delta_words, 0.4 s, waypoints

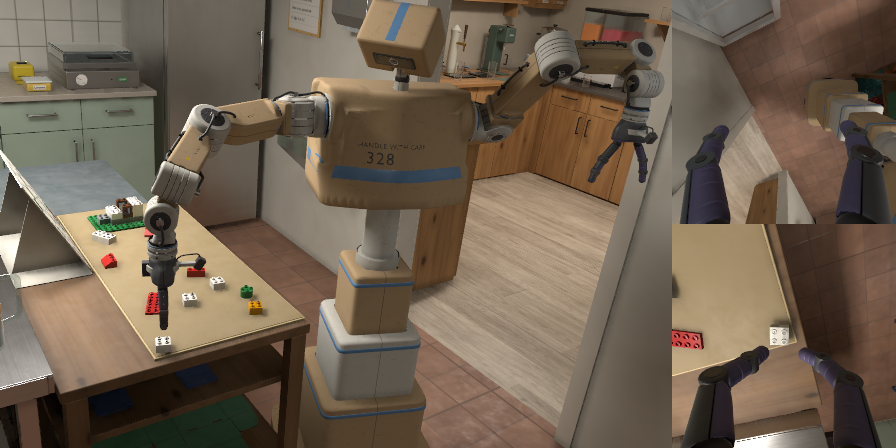R -301 737 1176, 0 100 0, 27 0 -96, 34, tips 0 -26 146, 0 25 147. L 754 449 1533, 0 100 0, -97 0 -25, 126, tips 0 75 146, 0 -74 147. Base. Camera 831, 3 38 92, 100 -9 0

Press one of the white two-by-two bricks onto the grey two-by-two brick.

R left 3 down 1 away 2 tipaway 0 open 1t500500500i500500500 L left 4 up 2 away 2 tipaway 0
